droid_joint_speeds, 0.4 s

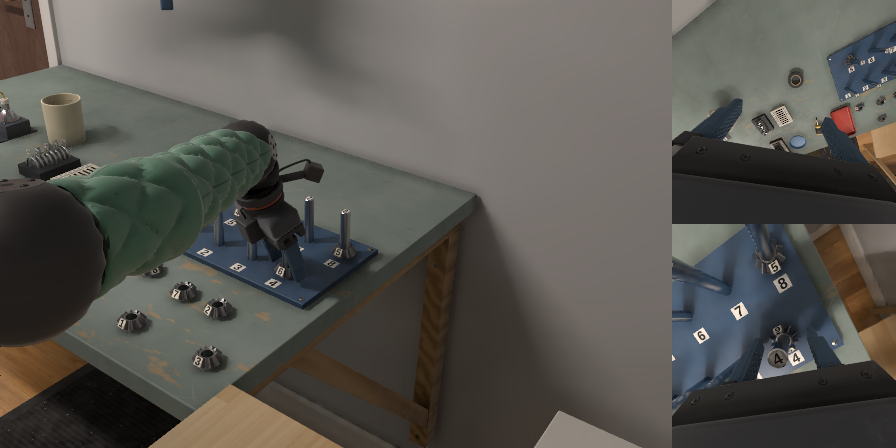R joints 98 25 -107 96 -99 64 -129, 845 26 31, 29 12 -95, 39 -92 0, 60. L joints -24 128 30 102 124 -83 28, 703 456 344, 0 0 -100, 0 -100 0, 110. Torso joints 584. Camera 688 -911 625, 21 85 -48, 97 -23 3

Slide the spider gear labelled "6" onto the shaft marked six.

[-0.01, 0.00, -0.01, 0.00, -0.01, 0.00, 0.02, 0.46, 0.00, 0.00, 0.00, 0.00, 0.00, 0.00, 0.00, 0.00, 0.000]
